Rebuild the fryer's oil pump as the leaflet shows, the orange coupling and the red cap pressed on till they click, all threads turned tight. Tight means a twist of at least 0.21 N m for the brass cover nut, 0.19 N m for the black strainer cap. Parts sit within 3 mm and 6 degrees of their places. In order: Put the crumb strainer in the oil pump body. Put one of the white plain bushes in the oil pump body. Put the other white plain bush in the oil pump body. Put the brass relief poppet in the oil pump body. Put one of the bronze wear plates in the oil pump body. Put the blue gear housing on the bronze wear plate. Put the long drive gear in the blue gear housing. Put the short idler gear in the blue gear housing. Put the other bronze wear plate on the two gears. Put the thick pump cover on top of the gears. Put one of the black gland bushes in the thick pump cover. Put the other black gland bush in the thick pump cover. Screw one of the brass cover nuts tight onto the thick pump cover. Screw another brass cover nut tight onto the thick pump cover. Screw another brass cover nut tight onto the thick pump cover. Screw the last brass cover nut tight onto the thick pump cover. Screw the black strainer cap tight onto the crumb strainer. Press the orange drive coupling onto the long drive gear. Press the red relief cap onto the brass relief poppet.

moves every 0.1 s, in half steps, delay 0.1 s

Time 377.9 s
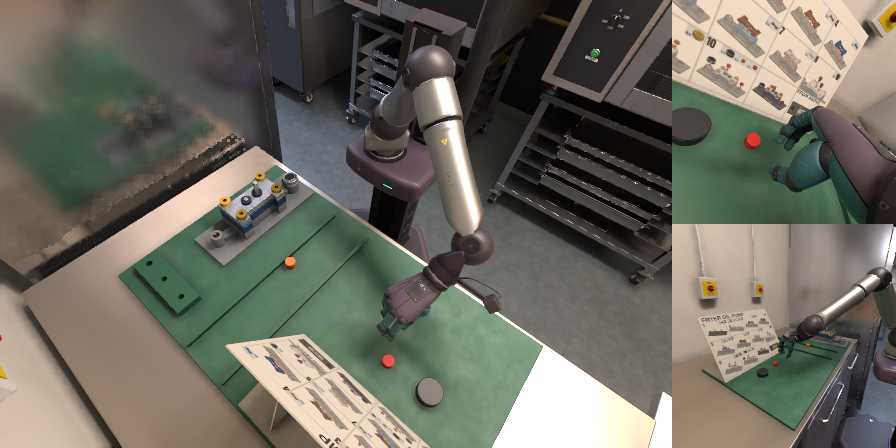C553 R535683323482598489414479453025t515527624i524567625m506566625r490540565l479539559e548594419

Rt500503500i500495500m500495500
Rt500504500i500496500m500495500
Ri500495500m500495500
Rt500503500i500495500m500495500
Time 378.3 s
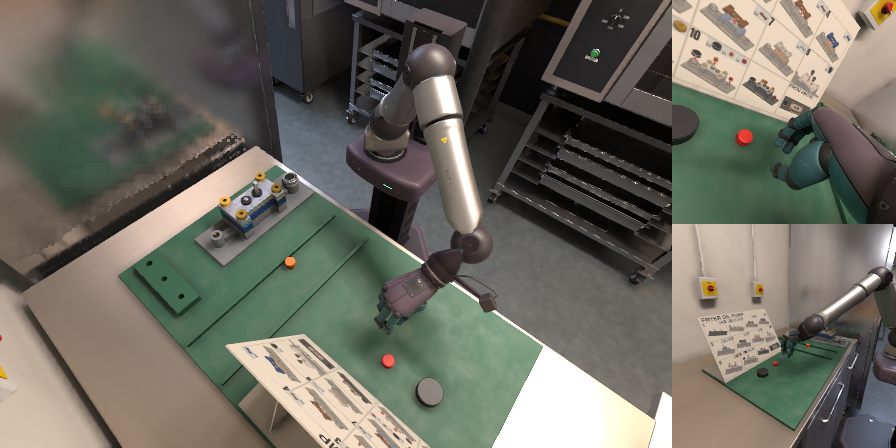C553 R535683324482598490413479455015t515531624i524562625m506560625r490540566l479539559e548594419

Rt500503500i500495500m500495500
Rt500503500i500495500m500495500
Rt500504500i500495500m500495500
Rt500504500i500495500m500495500
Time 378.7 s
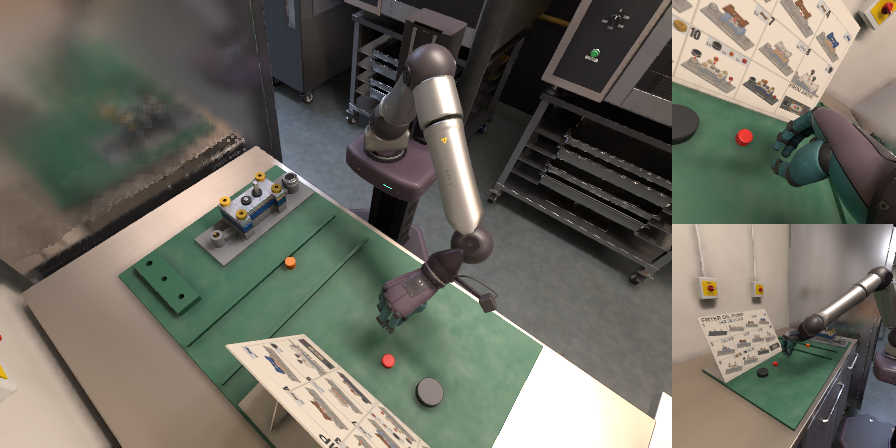C553 R535683324482598490413479455005t515535624i524555626m506554625r490540566l479539559e548594419

Rt500504500i500495500
R502494497t500493500i500509500m500513500
R511484483501496496500t500480500i500522500m500523500
R524480458503492492500t500469500i501530500m500536500
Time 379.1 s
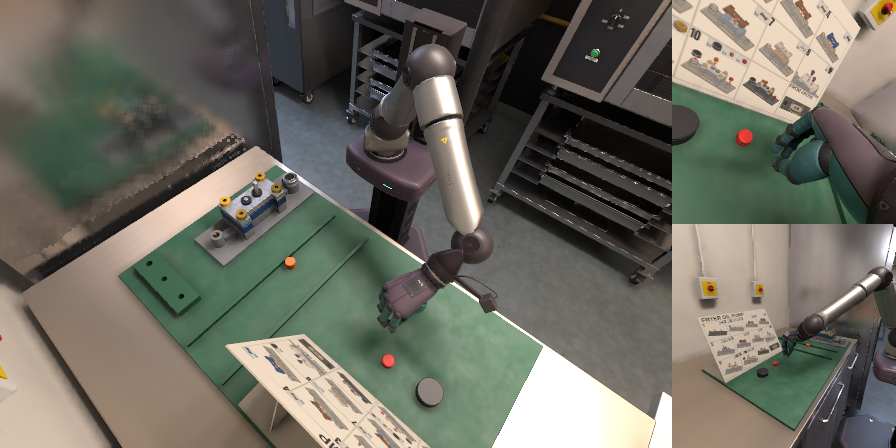C553 R535682323482598490413480454017t515530624i524561626m506563626r490540566l479539559e548595419

R541486423507486488500t500474500i499528500m500527500
R556502394511480483500i499518499
R566518377513476480500
R565528379513476480500
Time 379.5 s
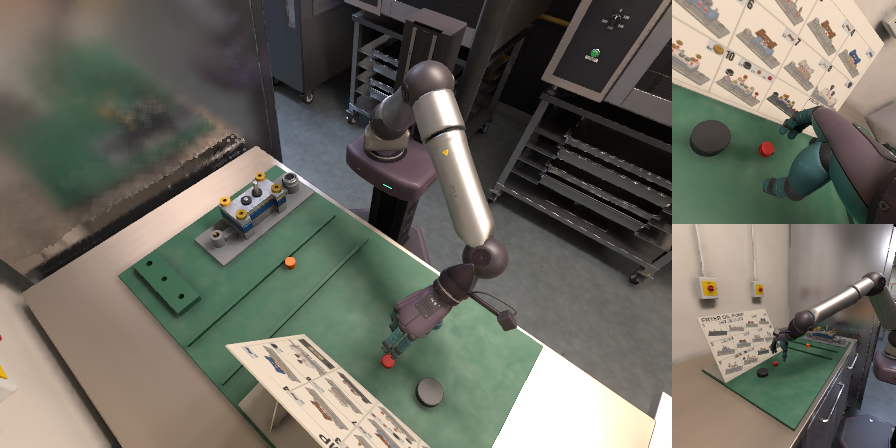C553 R544682308491599495417490446070t515505624i524589625m506589626r490540566l479539559e548603409

R556534397511480483500
R542534426508484486500
R524524458
hold
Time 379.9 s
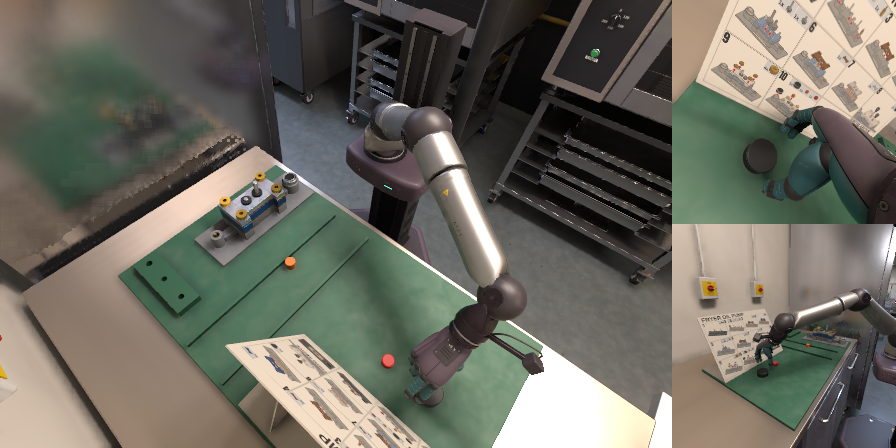C553 R552688294499600501422500437071t515504624i524590625m506589625r490540566l479539559e549618398

hold
hold
hold
R502518501t500504500i500497500m500498500
R503536500t500506500i500494500m500495500
